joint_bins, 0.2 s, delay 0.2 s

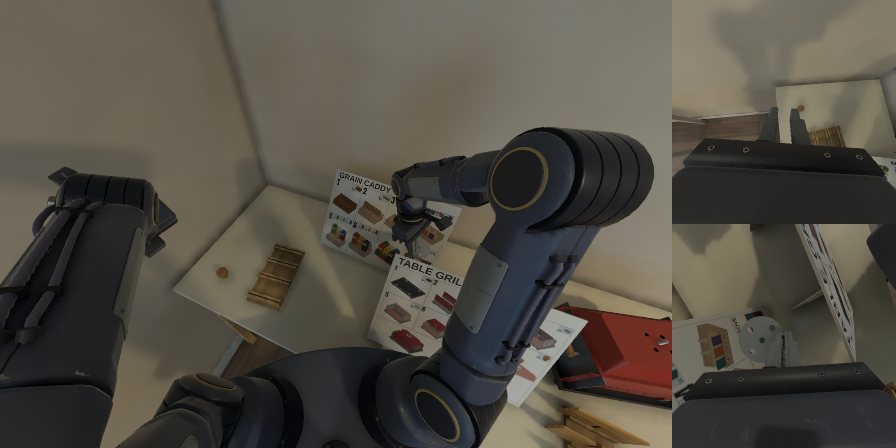R joints -25 27 -29 106 -20 64 -28, 389 -265 221, -23 -19 -95, -63 78 -1, 2. L joints 63 -37 50 119 -16 49 -137, 348 328 417, 39 48 -79, 77 -64 0, 17. Torso joints 581. Base. Camera 48 -9 789, 63 -7 -77, -11 -99 0

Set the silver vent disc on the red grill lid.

143 116 116 125 131 134 130 0 128 128 128 128 128 128 128 40 128 128 128 128
